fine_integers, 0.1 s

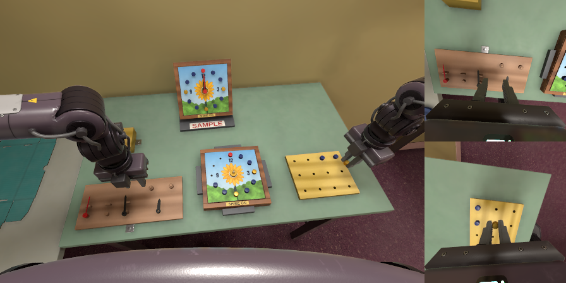R 434 -428 84, 0 0 -100, -95 -30 0, 13. L 353 215 112, 0 0 -100, 10 -99 0, 32. Base. Head 0 56. Camera 125 -2 659, 56 0 -83, 0 -100 0
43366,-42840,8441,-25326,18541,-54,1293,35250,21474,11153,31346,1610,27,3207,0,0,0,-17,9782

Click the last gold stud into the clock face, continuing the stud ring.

43082,-37951,9089,-25378,18540,23,0,35294,21491,11128,31340,1608,20,3207,9,4,-3,-7,9784
